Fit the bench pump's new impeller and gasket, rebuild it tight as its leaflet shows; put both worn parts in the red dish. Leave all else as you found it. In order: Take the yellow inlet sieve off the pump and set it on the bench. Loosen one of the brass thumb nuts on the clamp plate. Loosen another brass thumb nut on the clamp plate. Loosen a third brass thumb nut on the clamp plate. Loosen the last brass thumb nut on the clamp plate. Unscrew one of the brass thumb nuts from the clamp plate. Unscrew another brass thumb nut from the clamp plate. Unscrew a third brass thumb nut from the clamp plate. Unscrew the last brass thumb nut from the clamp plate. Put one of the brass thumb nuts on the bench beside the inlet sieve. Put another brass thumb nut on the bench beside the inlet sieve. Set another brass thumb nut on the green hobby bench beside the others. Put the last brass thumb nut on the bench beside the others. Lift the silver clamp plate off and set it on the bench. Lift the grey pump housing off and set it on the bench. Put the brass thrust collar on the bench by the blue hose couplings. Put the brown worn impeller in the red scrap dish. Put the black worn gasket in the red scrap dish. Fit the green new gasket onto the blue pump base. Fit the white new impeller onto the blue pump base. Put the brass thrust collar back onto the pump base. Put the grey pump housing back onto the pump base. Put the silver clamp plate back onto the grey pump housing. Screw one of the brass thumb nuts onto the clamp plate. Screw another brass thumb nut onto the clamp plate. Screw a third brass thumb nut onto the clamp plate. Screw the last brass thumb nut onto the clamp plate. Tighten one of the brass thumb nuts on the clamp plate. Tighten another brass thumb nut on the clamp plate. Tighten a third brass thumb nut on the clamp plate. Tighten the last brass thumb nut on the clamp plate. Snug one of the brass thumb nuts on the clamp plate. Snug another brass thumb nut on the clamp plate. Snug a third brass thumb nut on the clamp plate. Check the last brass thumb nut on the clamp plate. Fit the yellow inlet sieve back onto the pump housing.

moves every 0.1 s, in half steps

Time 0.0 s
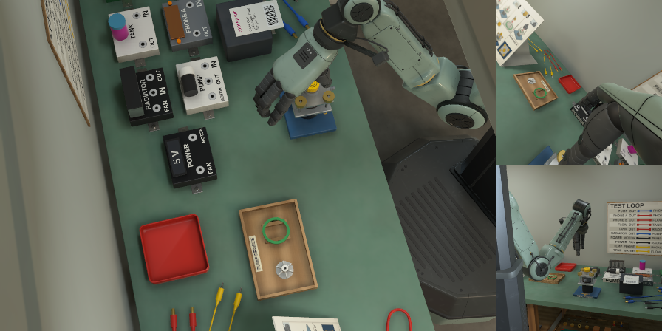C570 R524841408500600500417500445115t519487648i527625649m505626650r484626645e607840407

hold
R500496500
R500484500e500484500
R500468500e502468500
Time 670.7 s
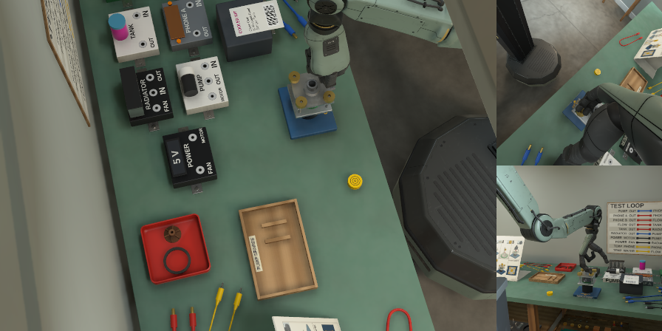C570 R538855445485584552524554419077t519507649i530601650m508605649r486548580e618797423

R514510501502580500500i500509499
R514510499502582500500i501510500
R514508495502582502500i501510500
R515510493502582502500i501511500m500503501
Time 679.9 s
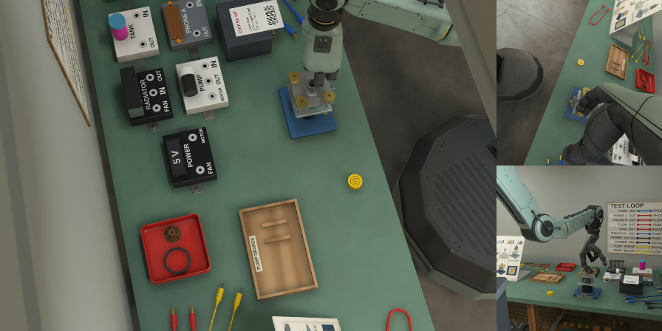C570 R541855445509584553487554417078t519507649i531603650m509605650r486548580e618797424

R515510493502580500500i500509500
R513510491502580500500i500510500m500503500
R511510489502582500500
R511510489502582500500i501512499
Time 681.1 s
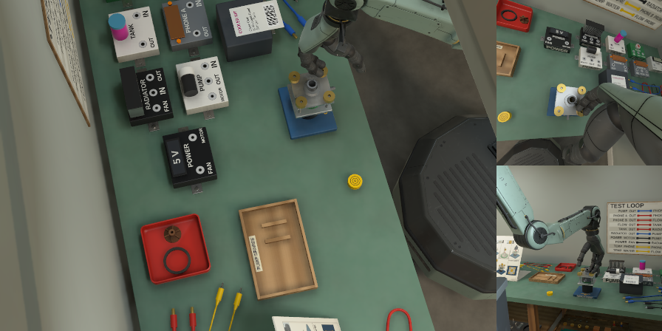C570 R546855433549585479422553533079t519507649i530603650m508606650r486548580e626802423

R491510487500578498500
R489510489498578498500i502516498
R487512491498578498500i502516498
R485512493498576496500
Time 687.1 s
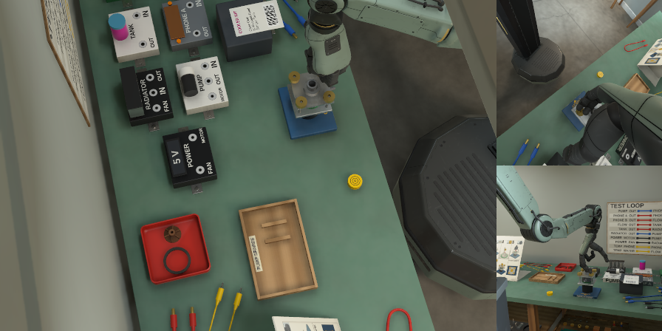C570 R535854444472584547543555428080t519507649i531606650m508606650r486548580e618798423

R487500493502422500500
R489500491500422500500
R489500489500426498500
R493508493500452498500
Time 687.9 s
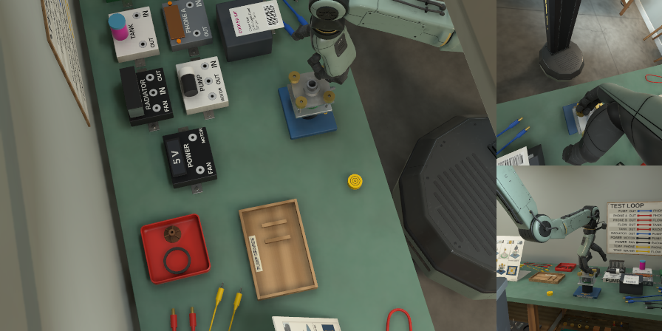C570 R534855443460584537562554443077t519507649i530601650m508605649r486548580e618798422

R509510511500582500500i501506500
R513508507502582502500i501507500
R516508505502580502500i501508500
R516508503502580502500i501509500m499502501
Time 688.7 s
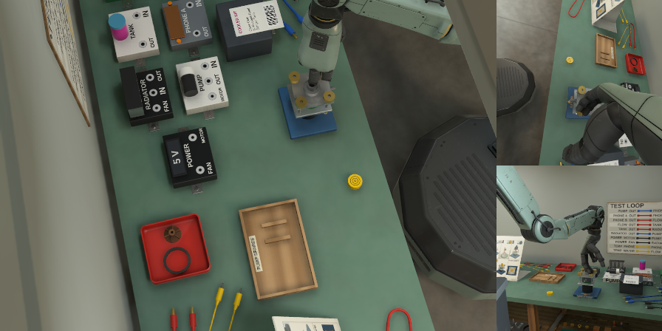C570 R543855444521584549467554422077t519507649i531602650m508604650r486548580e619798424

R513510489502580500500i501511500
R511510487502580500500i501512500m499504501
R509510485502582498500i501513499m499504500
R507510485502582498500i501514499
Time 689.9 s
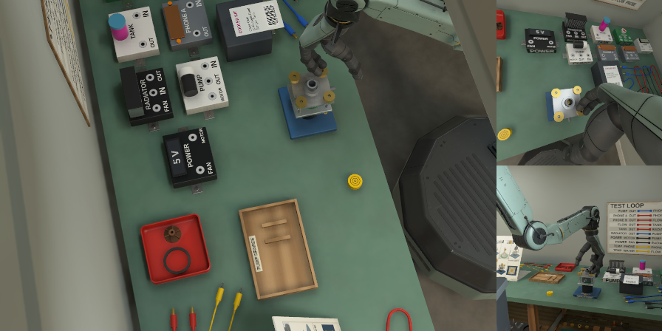C570 R545855432543584467432554550079t519507649i531604650m508606650r486548580e627803423

R487512489500578498500i502517498
R485512493500576498500i502517498
R484512495498574498500
R484512497498576498500
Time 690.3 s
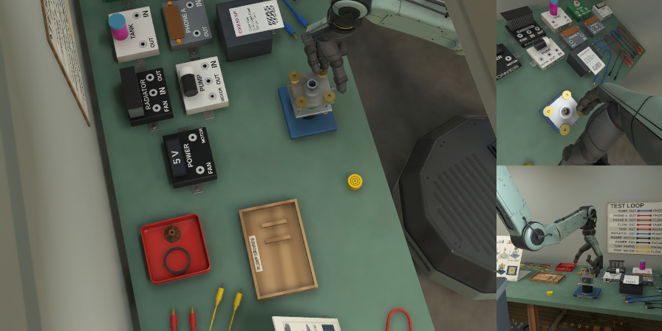C570 R541855429518585450470553579080t519507649i530605650m508607650r486548580e628803421

R482512498498576498500i502518498
R482512500498576498500m501502501
R484512503498576498500
R485512507496574498500m501501500
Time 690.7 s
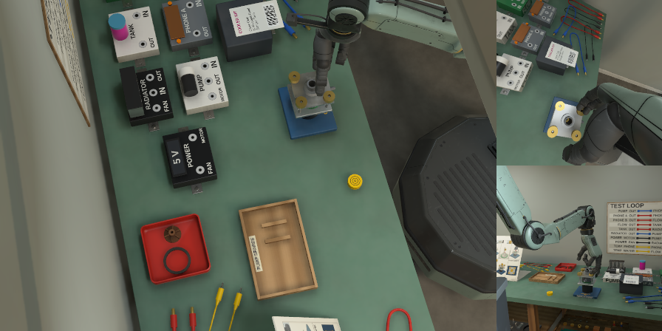C570 R536855429487585448518553583081t519507649i530606650m509607650r486548580e626803420

R487514511496574500500
R487514511498576500500i503516498
R491514513498576498500m499500500
R491514515496578500500
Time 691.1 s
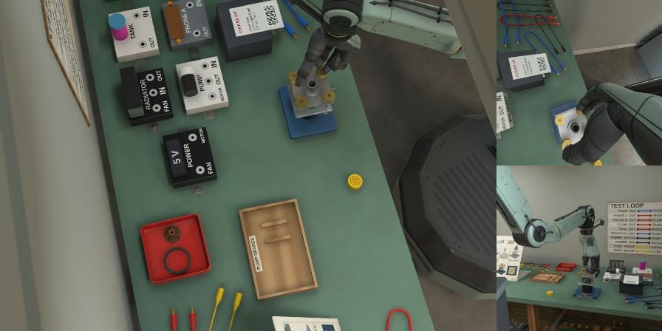C570 R533855432461584463560554559081t519507649i530606650m508608650r486548580e624801420

R493514515496578500500m499499500
R497514516498578500500i504516498m500498500
R499514516498578500500
R499510514498568500500
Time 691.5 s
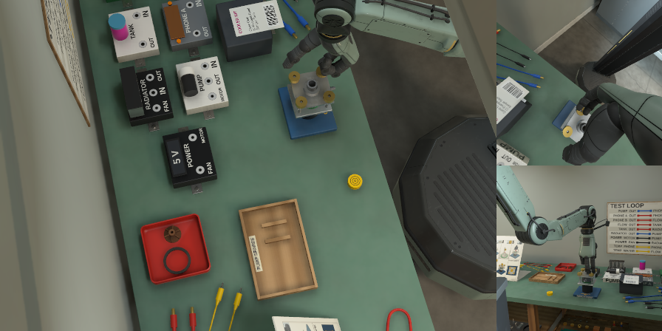C570 R531854436447584491582554516080t519507649i531606650m508606650r486548580e621800420

R501502510498538500500
R503494506
R504496502
R502498500i498494501
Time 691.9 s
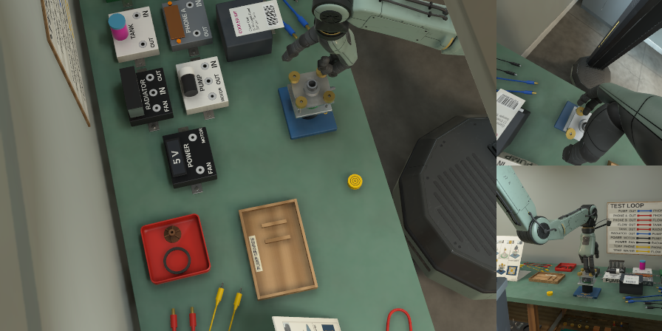C570 R531854437446584496584554507088t519507649i534621648m508606650r486548580e620799421

Ri497486502
Ri497486501
R500500498500492500500
R501502494500462500500
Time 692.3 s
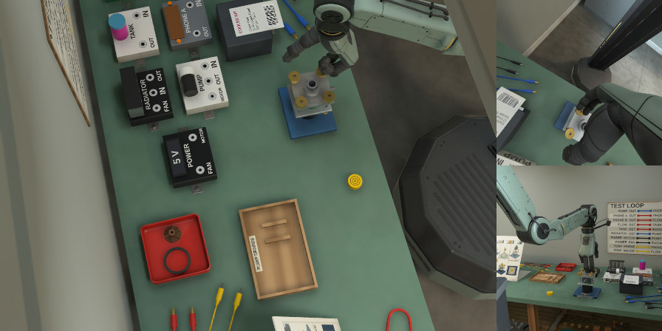C570 R531854437446584492583554513080t519507649i531606650m508606650r486548580e621799421

R501502488500434500500
R503502484500424502500
R507500485500424502500
R509502487500424500500
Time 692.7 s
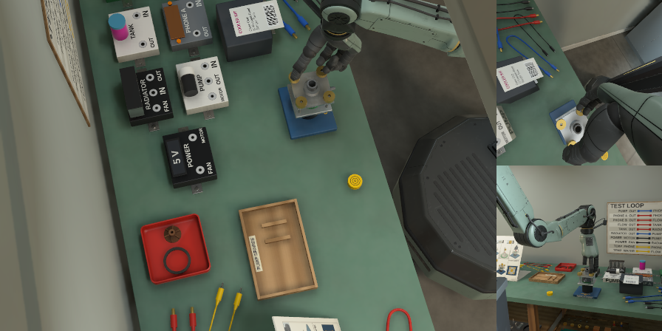C570 R533854432459584464562555556080t519507649i531606650m508606650r486548580e624801420

R509500489500426500500
R511500491500426500500
R511500491500426500500
R513500493500426500500
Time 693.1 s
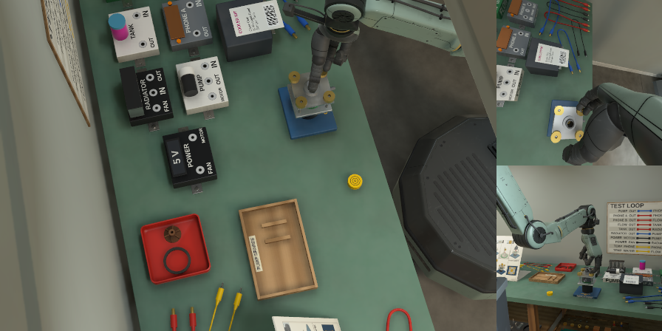C570 R536854429486584447521555581080t519507649i531606650m508606650r486548580e625802420

R514500495500428500500
R516502497500428500500
R516502499500426500500
R514500501500426500500
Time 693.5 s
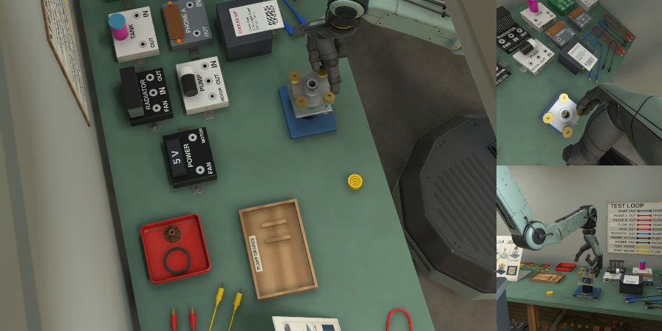C570 R541854429517584448474554580080t519507649i531606650m508606650r486548580e627803421

R514498503500428502500
R514498505500428502500
R513500507500426500500
R511500511500424500500
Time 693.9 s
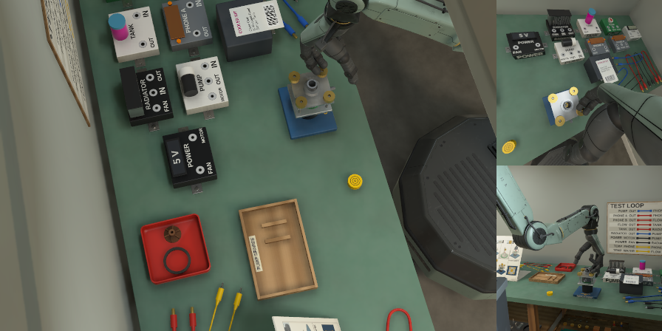C570 R544854431539584463439554558080t519507649i531606650m508606650r486548580e627803422

R509500511500424500500
R507500511500424500500
R507500515500424500500
R507500515500424500500
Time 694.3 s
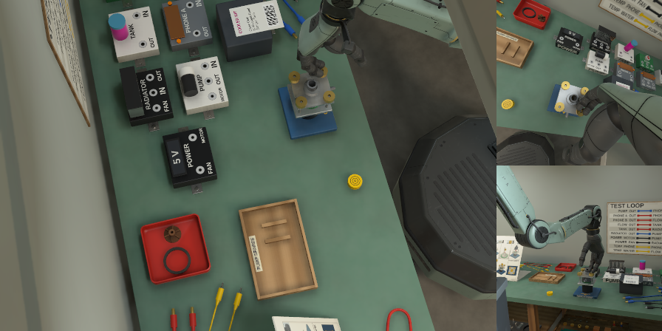C570 R547854436554584495416554507080t519507649i531606650m508606650r486548580e625802423

R503500514500424500500
R499500516500424500500
R497500516500422500500
R497500516500422500500
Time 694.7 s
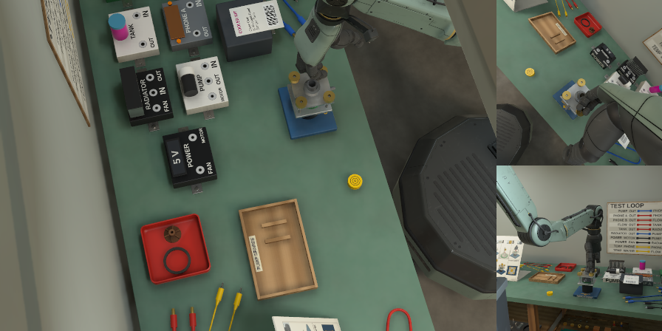C570 R546854440547584527427554459080t519507649i531606650m508606650r486548580e623800424

R495500514500422500500
R491498513500422500500
R489498511500422500500
R487500509500422500500
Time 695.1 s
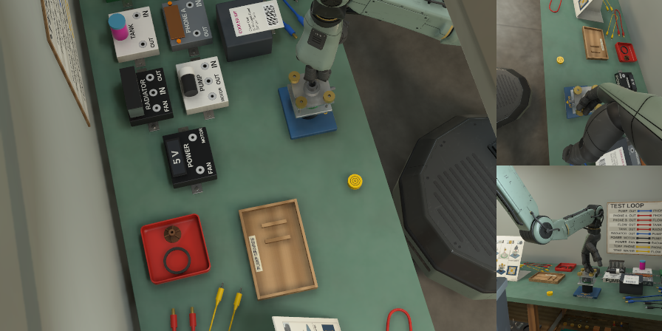C570 R543854444523584549464554424080t519507649i531606650m508606650r486548580e620799424

R485500507500422500500
R486500505500422500500
R486500503500422500500
R484500501500422500500
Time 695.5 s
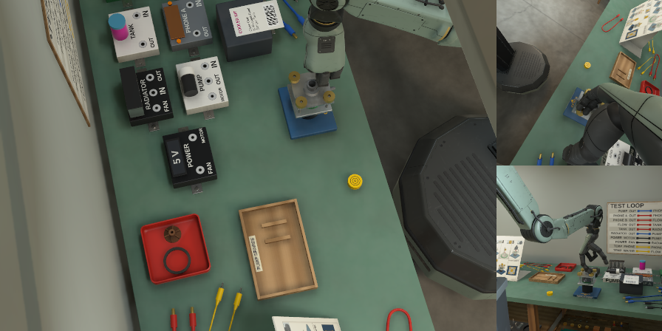C570 R538854445490584554514554417080t519507649i531606650m508606650r486548580e619798424

R484500497500422500500
R486500495502422498500
R486500495502422498500
R487500491500422500500
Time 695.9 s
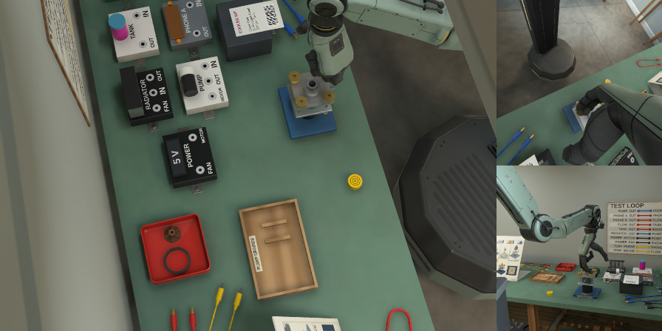C570 R534854444462584539559555440080t519507649i531606650m508606650r486548580e618798422

R489500489500422500500
R493504491500440500500
R494512495500472500500
R500514502500512500500
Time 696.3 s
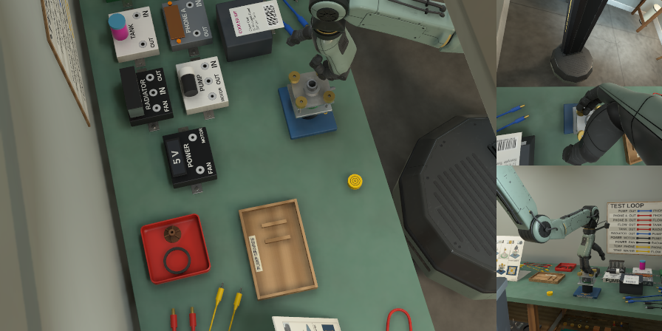C570 R532855441451584524575554463079t519507649i531604649m508605650r486548580e619798421

R505512507500550500500
R507510511500574500500i500503501
R509508511500582502500
R511508509502582502500i500506501m500502501
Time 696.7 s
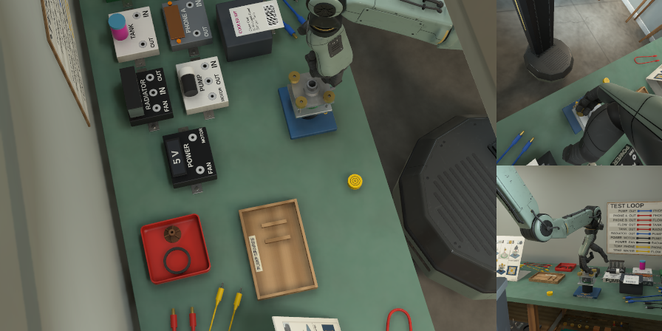C570 R535855444471584545546554429077t519507649i530601650m508605650r486548580e618797423

R515510507502580502500
R516510503502580502500i500508500
R516510501502582500500i501509499
R516510499502582500500i501510499
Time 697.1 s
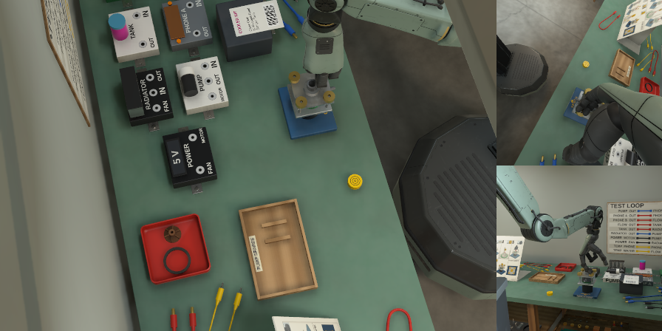C570 R540855445502584554497554416077t519507649i530601650m509604650r486548580e618797424

R516510497502582502500i501511499m500503500
R515510493502582502500i501511499
R513510489502580500500i501512499
R511510487502580500500i501513499m499504500
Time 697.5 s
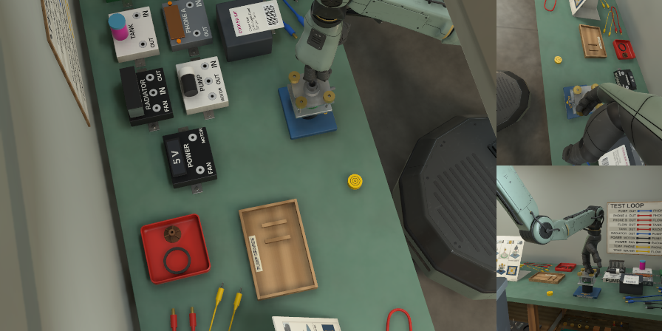C570 R545855443532584543449554433077t519507649i530602650m508605650r486548580e620799424

R509510485500582500500m499504500
R507510485500582498500i501514498
R505510484502582498500i501515498
R502510482502580498500i502516498m500504500
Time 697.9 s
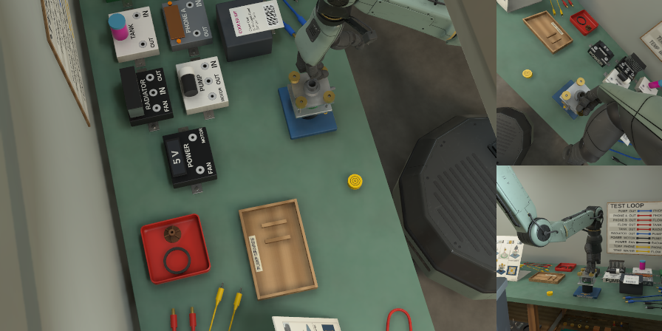C570 R547855439551584517420554474078t519507649i530603649m508605649r486548580e623800424

R500510482502580500500
R497510484500580500500i502516499
R495510484500578498500i502516499m500504501
R493510485500578498500i502516499
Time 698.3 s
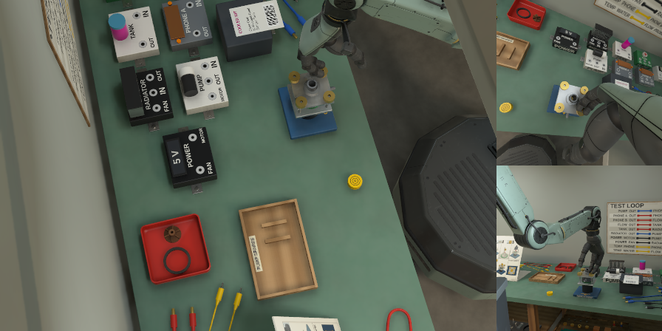C570 R547855434551585485419553524079t519507649i530604650m508606650r486548580e626802423

R489510485500578498500i502516499
R487512487500578498500
R487512489500578498500i502517498
R485512491498578498500m501503500
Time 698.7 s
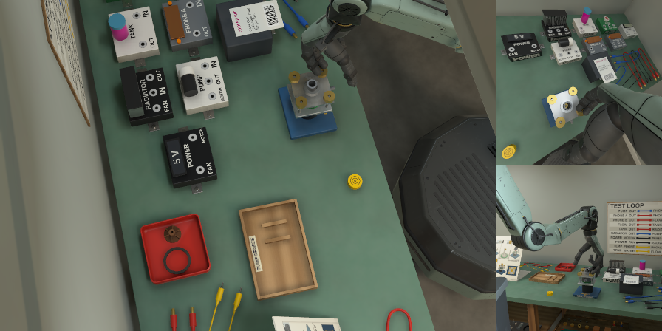C570 R544855430533585459445553565079t519507649i530604650m508607650r486548580e628803422

R484512495498576498500
R484512497498576498500
R484512499498576498500i503518497
R484512501498574498500
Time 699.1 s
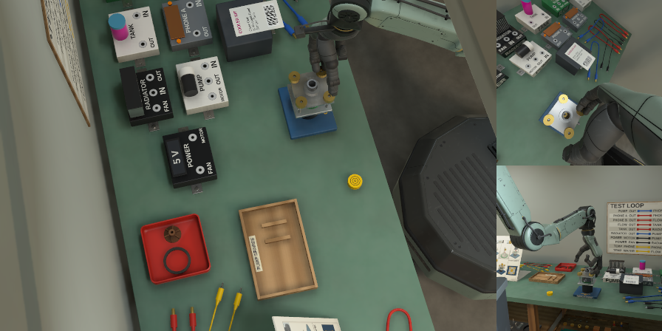C570 R539855429505585447489553584080t519507649i530605650m508607650r486548580e628803421

R484512503498574498500m501502500
R483512507496576498500
R485512509496576498500i503517498m500501500
R485512511498576498500
